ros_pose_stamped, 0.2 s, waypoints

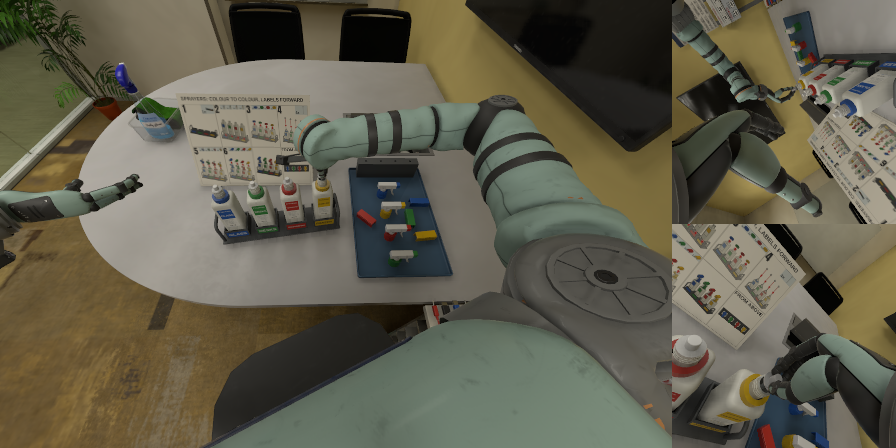R 515 -186 223, 3 -2 -100, 86 -50 4, 4, tips 12 33 104, 20 51 105, 5 48 105. L 516 224 341, 87 -35 -34, 37 93 0, 81, tips 13 10 103, 18 -89 104, 3 -90 105. Base. Head -24 53. Camera 103 -29 650, 49 -24 -84, -40 -92 3
right_pose: {position: {x: 0.5148, y: -0.1858, z: 0.2228}, orientation: {x: 0.866, y: 0.499, z: 0.011, w: 0.015}}
right_gripper: {position: 0.0042}
right_thumb: {thumb_x: 0.0123, thumb_y: 0.0325, thumb_z: 0.1043}
right_index: {index_x: 0.0198, index_y: 0.0510, index_z: 0.1053}
right_middle: {middle_x: 0.0051, middle_y: 0.0477, middle_z: 0.1050}
left_pose: {position: {x: 0.5163, y: 0.2244, z: 0.3411}, orientation: {x: 0.154, y: 0.805, z: -0.109, w: 0.563}}
left_gripper: {position: 0.0806}
left_thumb: {thumb_x: 0.0128, thumb_y: 0.0104, thumb_z: 0.1033}
left_index: {index_x: 0.0178, index_y: -0.0890, index_z: 0.1043}
left_middle: {middle_x: 0.0034, middle_y: -0.0895, middle_z: 0.1052}
base: {forward: 0.0000, left: 0.0000, turn_left: 0.000}
head: {pan: -0.414, tilt: 0.918}

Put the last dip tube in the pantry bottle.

right_pose: {position: {x: 0.5147, y: -0.1857, z: 0.2124}, orientation: {x: 0.866, y: 0.500, z: 0.012, w: 0.016}}
right_gripper: {position: 0.0000}
right_thumb: {thumb_x: 0.0133, thumb_y: 0.0366, thumb_z: 0.1033}
right_index: {index_x: 0.0198, index_y: 0.0470, index_z: 0.1043}
right_middle: {middle_x: 0.0047, middle_y: 0.0457, middle_z: 0.1045}
left_pose: {position: {x: 0.5162, y: 0.2245, z: 0.3411}, orientation: {x: 0.154, y: 0.804, z: -0.109, w: 0.564}}
left_thumb: {thumb_x: 0.0127, thumb_y: 0.0103, thumb_z: 0.1033}
base: {forward: 0.0001, left: -0.0001, turn_left: 0.000}
